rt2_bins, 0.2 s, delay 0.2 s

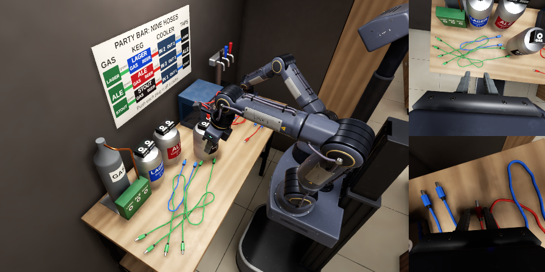R 514 -536 798, -9 -42 -90, -98 21 0, 31. L 388 280 1148, 26 1 -97, 3 -100 0, 31. Base. Camera 106 814 1759, 36 -64 -68, -86 -50 1

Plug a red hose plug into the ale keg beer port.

0 128 128 128 128 128 128 255 128 128 128 128 128 128 184 128 128 128
